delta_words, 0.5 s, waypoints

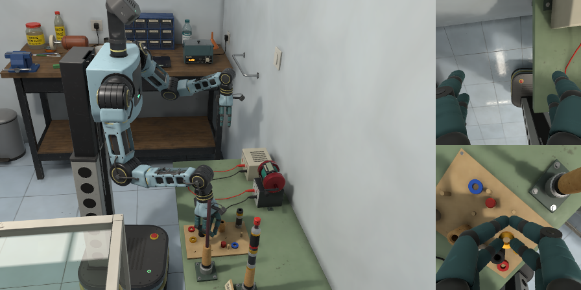R 20 989 1030, 16 98 -14, -65 0 -76, 0, tips 19 -5 131, 19 7 131, -19 9 131, -19 -15 131. L 78 880 1713, 0 100 0, 4 0 -100, 112, tips 19 66 131, 19 -66 131, -19 -66 131, -19 66 131. Base. Camera 1810, 3 52 85, 100 -5 0

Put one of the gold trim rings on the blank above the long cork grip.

R left 13 down 1 away 38 tipaway 0t500501499i500496498m500495498r500505498 L right 0 tipaway 0 B500500500
